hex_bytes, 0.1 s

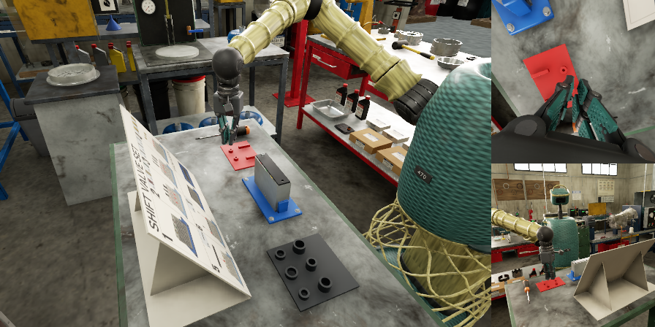R -49 477 802, 0 100 -3, -97 0 24, 10. Camera 554, 0 59 81, 100 -1 0

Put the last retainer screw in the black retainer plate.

89B78F76280B7F45A8EE5
